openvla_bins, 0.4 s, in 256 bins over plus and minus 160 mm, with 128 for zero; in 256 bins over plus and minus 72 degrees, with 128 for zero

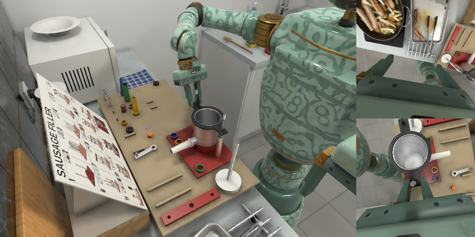R 60 -61 828, 20 92 33, -86 32 -40, 25. L 229 142 314, 1 74 67, -48 -58 65, 110. Base. Camera 730, -1 -74 -67

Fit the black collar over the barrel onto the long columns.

128 134 133 128 128 128 3 128 128 128 128 128 128 255 128 128 128
